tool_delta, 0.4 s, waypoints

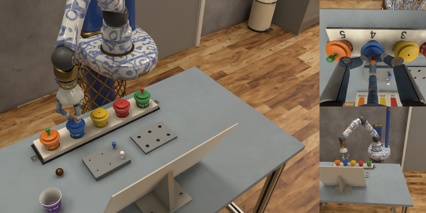R -280 837 876, 0 100 0, 99 0 13, 8, tips 0 -12 144, 10 6 144, -11 6 144. Base. Camera 949, 2 66 75, 100 -4 0

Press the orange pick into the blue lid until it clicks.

R500500505500500500505t500497500i503502500m498502500
